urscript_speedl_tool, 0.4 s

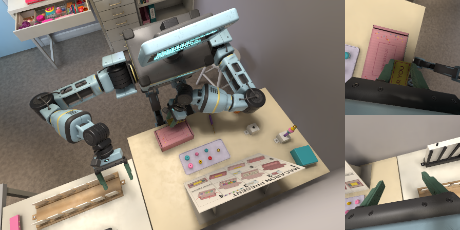R -262 793 145, 28 67 -69, -94 2 -35, 94. L -66 917 468, -38 91 -17, -39 1 92, 42. Base. Camera 1752, -5 87 48, 100 6 0

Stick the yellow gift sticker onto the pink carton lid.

speedl(in_tool([0.000, 0.000, 0.000, 0.00, 0.00, 0.00]), a=5) # right
rq_move(37) # right
speedl(in_tool([0.050, -0.087, 0.037, -0.01, -0.03, 0.00]), a=5) # left
rq_move(160) # left
set_base([0.000, 0.000, 0.000])
